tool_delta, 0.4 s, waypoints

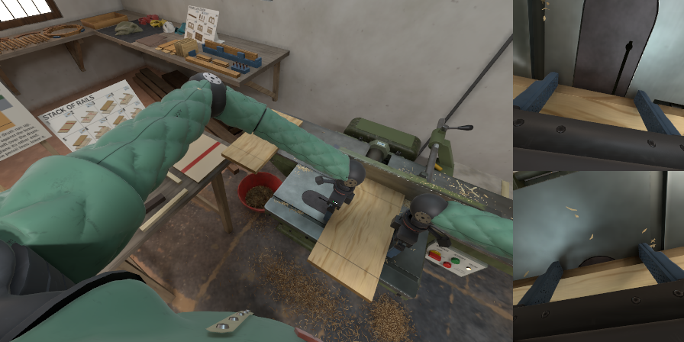R 484 730 305, 1 100 -1, -58 -1 -81, 110. L 298 730 441, -1 100 0, 58 0 81, 110. Base. Head 16 49. Camera 1580, 0 76 65, 100 1 0

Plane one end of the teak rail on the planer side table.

R456498499501498500499 L531500500500499500501 B500500500 E499499
